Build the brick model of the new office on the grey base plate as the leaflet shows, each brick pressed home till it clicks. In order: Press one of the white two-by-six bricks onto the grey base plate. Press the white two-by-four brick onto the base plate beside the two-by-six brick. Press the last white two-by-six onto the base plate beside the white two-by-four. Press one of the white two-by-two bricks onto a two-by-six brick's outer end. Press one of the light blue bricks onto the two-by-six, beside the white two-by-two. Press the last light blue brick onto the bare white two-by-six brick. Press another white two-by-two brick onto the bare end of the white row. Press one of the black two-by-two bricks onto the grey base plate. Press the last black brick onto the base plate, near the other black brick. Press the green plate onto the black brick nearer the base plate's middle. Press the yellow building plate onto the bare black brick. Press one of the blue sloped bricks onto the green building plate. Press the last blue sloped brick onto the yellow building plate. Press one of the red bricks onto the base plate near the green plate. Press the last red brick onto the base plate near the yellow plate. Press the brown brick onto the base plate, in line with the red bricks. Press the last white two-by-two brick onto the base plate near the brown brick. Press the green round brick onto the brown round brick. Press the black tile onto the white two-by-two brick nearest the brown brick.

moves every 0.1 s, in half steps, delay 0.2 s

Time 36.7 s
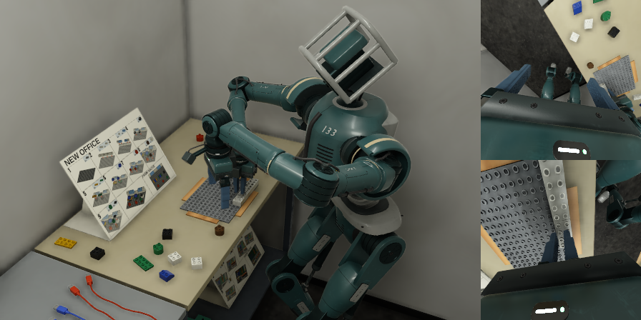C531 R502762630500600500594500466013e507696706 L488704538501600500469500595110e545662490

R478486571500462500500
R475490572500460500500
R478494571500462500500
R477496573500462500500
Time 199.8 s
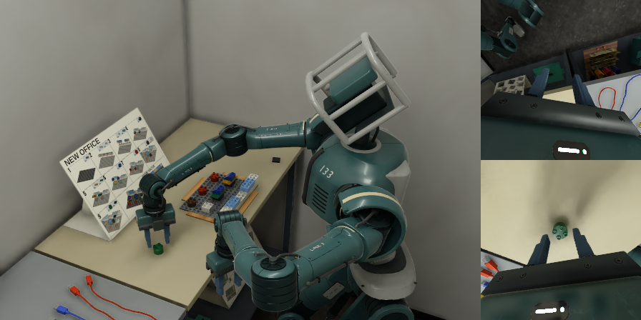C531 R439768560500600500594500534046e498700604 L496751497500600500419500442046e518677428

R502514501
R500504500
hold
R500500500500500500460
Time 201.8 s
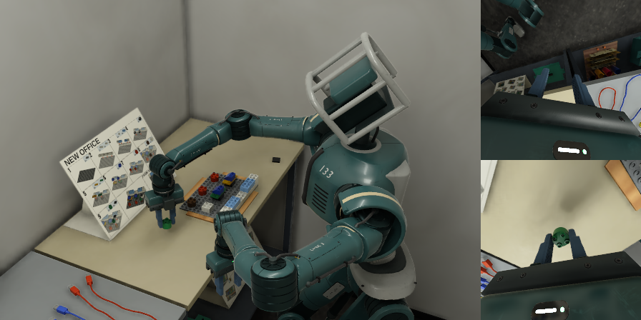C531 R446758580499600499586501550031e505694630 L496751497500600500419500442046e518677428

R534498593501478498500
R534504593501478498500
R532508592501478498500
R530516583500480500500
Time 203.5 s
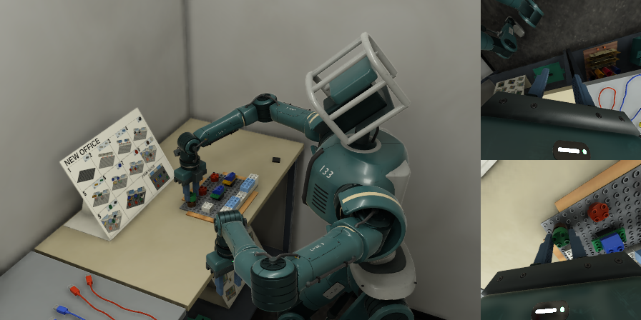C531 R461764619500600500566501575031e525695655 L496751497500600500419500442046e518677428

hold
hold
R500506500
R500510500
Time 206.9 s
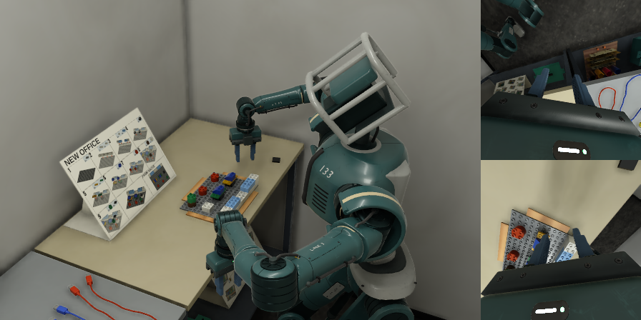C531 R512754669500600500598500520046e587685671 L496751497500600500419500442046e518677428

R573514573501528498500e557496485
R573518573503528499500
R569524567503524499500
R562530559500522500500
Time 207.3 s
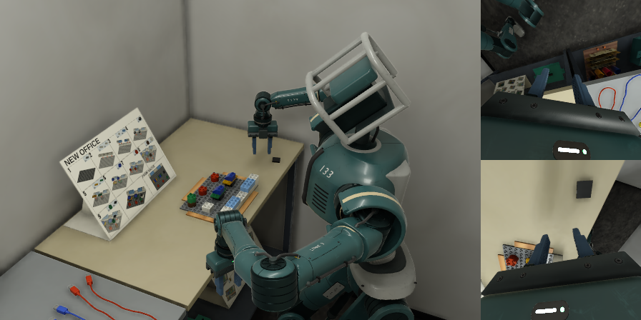C531 R528757685500600499600500499046e600685668 L496751497500600500419500442046e518677428

R543532542500516500500
R525528524
R511518509
hold
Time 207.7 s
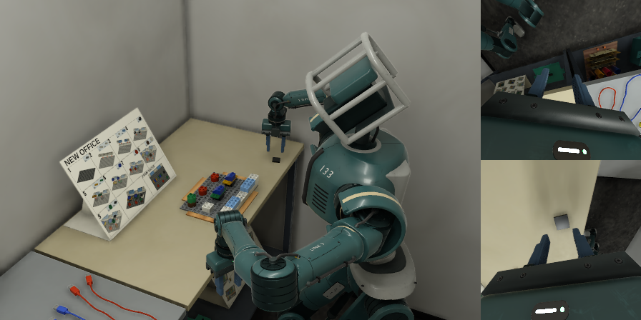C531 R539763696500600499599500485046e604684667 L496751497500600500419500442046e518677428

hold
hold
hold
R497520501
R496540500
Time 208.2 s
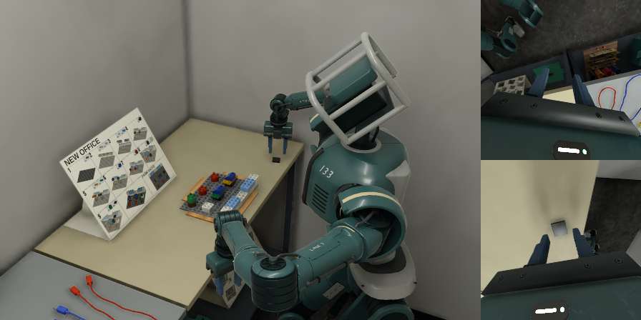C531 R540765696500600500599500485046e604684667 L496751497500600500419500442046e518677428

R497544501e486512507
R500534500
R500518500
hold
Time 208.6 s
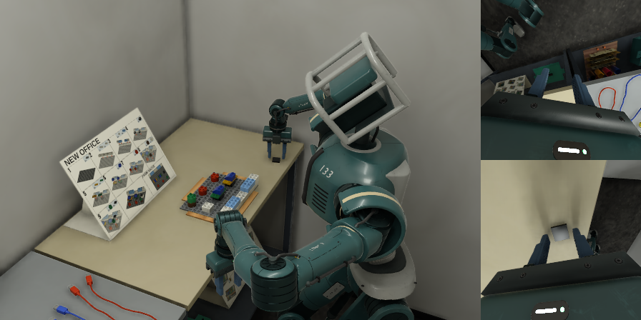C531 R539772696500600500599500485046e601686668 L496751497500600500419500442046e518676428

hold
R500500500500500500460
R500500500500500500460
R500500500500500500460
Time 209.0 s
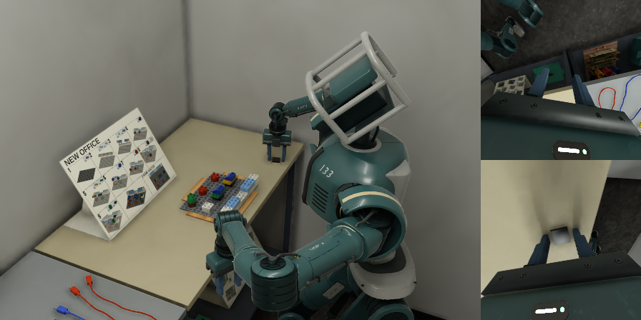C531 R539774696500600500599500485044e600686668 L496751497500600500419500442046e518676428

R500500500500500500465
hold
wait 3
R496472494500496500500
R487444484500492500500
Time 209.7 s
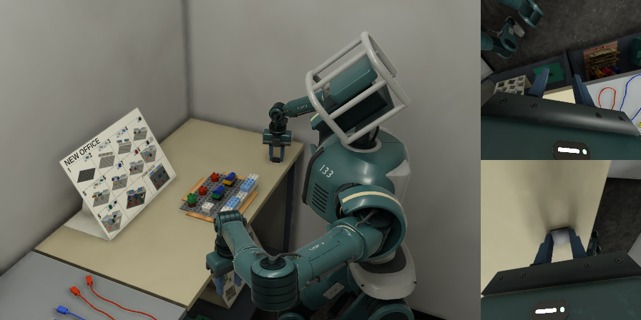C531 R539774696500600500599500485031e600686668 L496751497500600500419500442046e518676428

R471436461500482500500
R452440440500472500500
R441452424498466499500e484504506
R437464418498464499500e469508511
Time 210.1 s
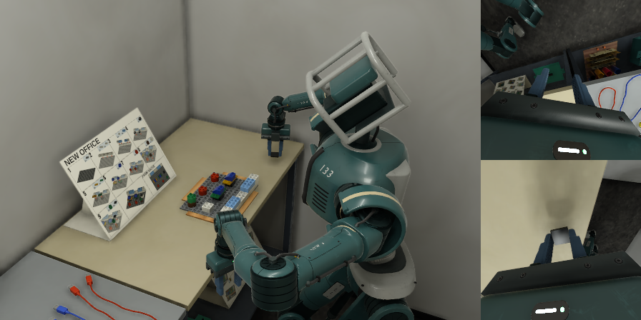C531 R535763690500600500600500495031e602684667 L496751497500600500419500442046e518676428

R434472415500464500500e457508514
R433478412500464500500
R433484412498462499500
R433490412498462499500
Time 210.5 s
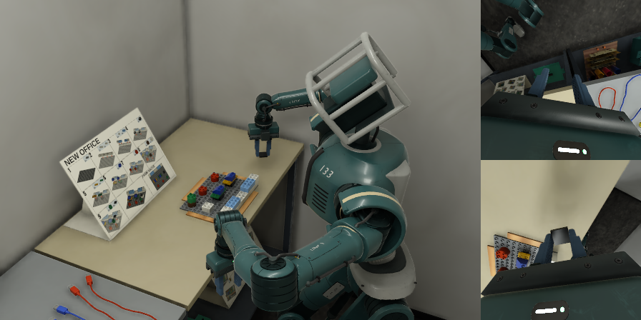C531 R521755672500600501597500522031e593685670 L496751497500600500419500442046e518677428

R435494413498462499500
R433496412499462502500
R433498412499462502500
R435502413500462500500
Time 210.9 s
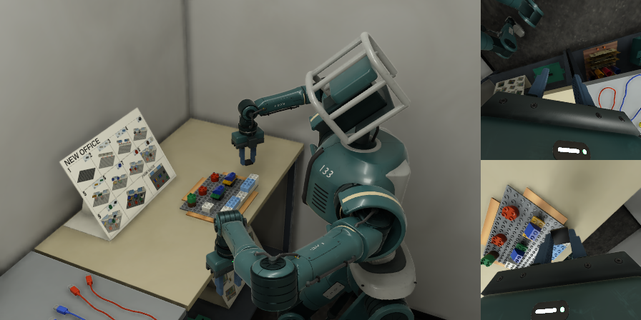C531 R506752653501600500587499550031e575686673 L496751497500600500419500442046e518677428

R435506413500462500500
R435510413498464499500
R435516413497464501500
R436522416499462502500e403510462
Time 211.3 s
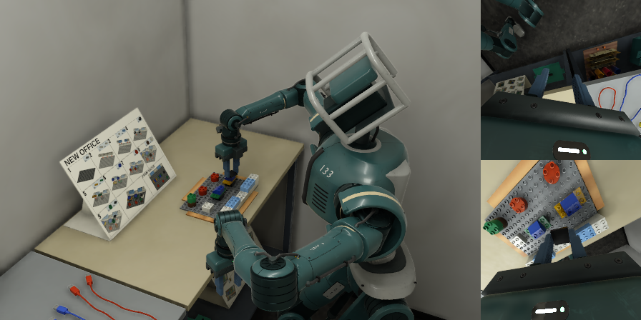C531 R492753634501600501568499573031e553689670 L496751497500600500419500442046e518677428

R441530420499466502500e413508460
R449538432500472500500
R468540458500482500500
R486538481499492502500
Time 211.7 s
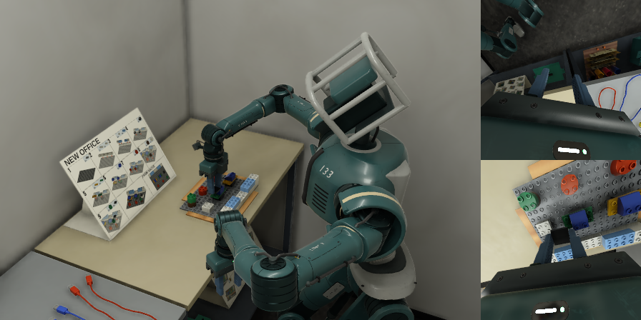C531 R478759616500600500547500588031e534692661 L496751497500600500419500442046e518677428

R497524497499498502500
R500508500
hold
R500500500
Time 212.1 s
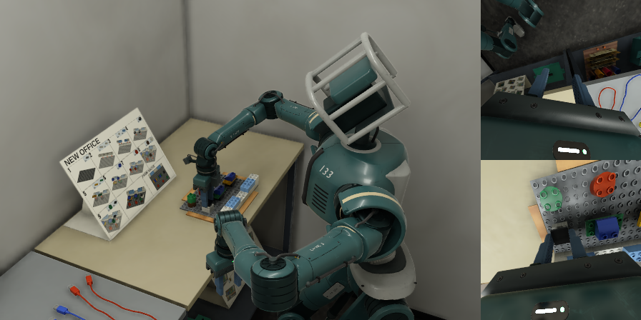C531 R475765612500600500541500591031e531694659 L496751497500600500419500442046e518677428

hold
R502502501500502500500
R502504501
R499506502
R499508502
hold
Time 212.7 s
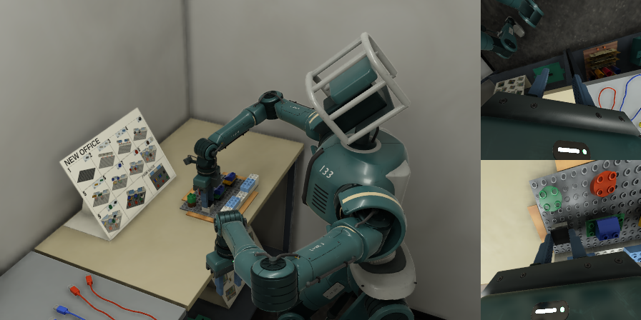C531 R475766612500600500542500591031e531694659 L496751497500600500419500442046e518677428

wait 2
R502502501
hold
R502504501
R502506501
R502510501
R502514501
R502516501
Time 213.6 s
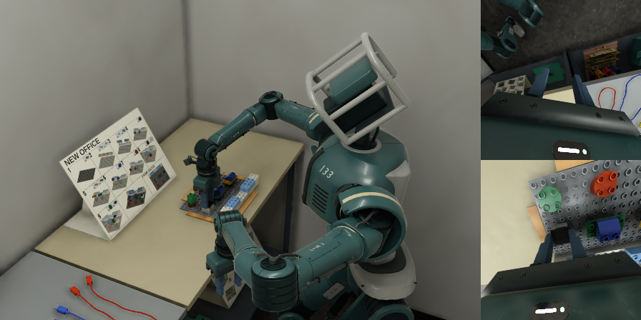C531 R475766612500600500542500591031e531694659 L496751497500600500419500442046e518677428

R502518501
R502518501
hold
hold
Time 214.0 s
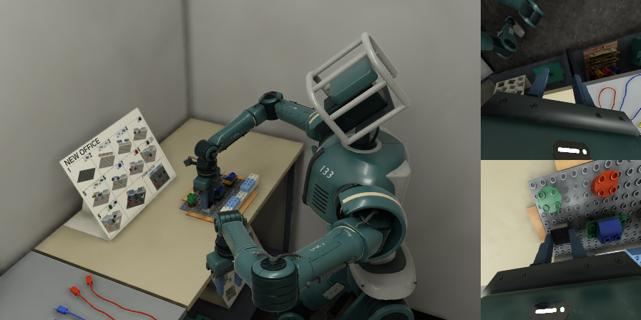C531 R475767612499600500542500591031e531695659 L496751497500600500419500442046e518677428

R502510501
R502504501499500497515
hold
R500502500
hold
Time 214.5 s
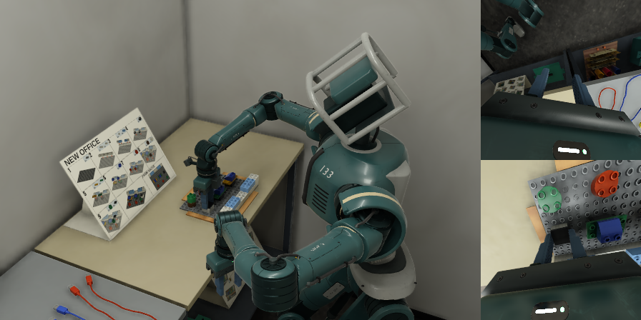C531 R475767612500600500542500591038e531695659 L496751497500600500419500442046e518677428

R500494500
R501468498
R503436499
R510410498
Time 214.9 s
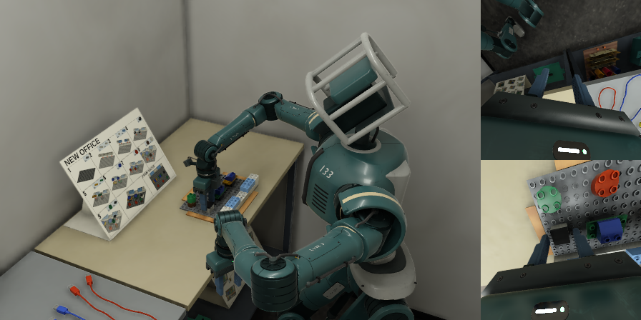C531 R475766612501600500542500591046e531694659 L496751497500600500419500442046e518677428

R520398498500502500500
R533398495
R547404492e529466515
R564418488e535468520
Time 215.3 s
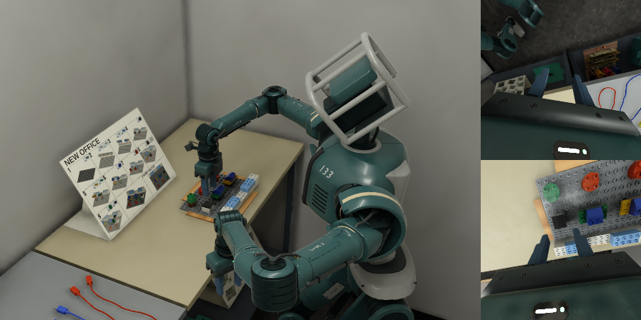C531 R479746612500600500543500591046e535688662 L496751497500600500419500442046e518677428

R574438486
R564464488
R545484491
R526494496498500499500
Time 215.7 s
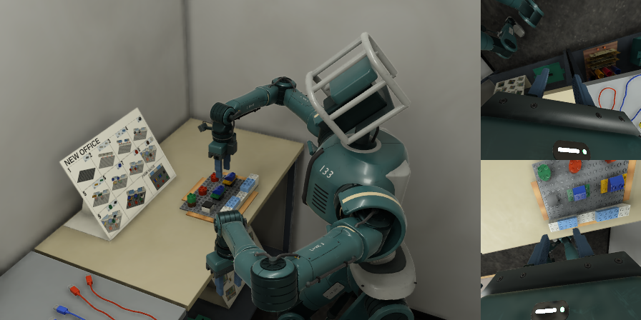C531 R493730609499600500542500591046e542683666 L496751497500600500419500442046e518677428

hold
hold
R498502499
hold
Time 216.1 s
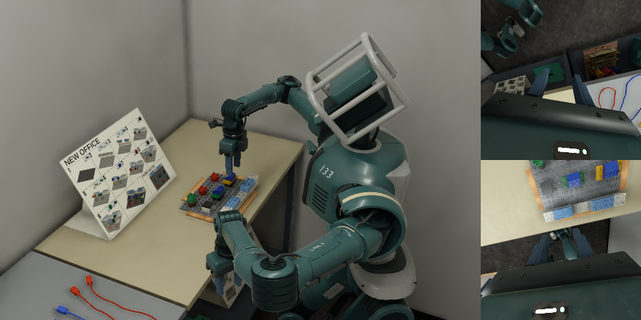C531 R498729608500600500542500591046e544683667 L496751497500600500419500442046e518677428

hold
hold
hold
hold
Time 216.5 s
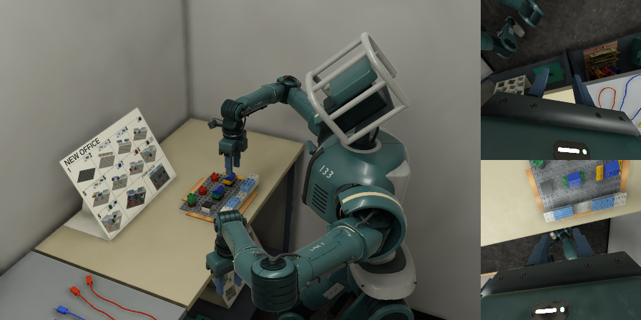C531 R497729608500600500542500591046e544683666 L496751497500600500419500442046e518677428

hold
hold
hold
hold
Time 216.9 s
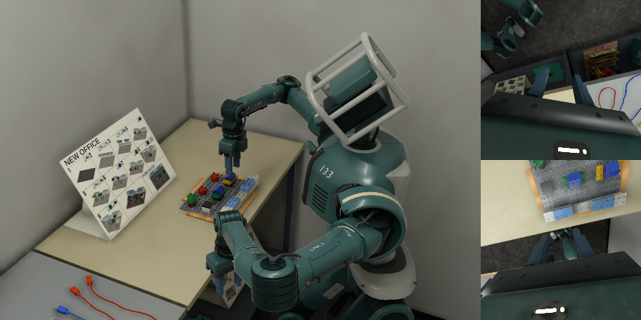C531 R497729608500600500542500591046e544683666 L496751497500600500419500442046e518677428

done
